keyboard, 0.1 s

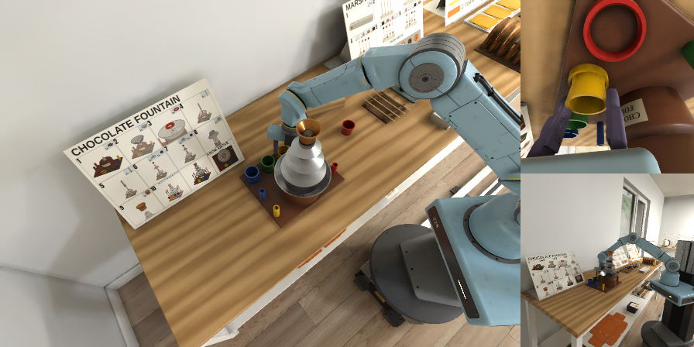R 52 728 499, -6 97 -25, 97 0 -26, 43. Camera 1555, -6 87 50, 100 7 0

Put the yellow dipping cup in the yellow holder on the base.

> z13
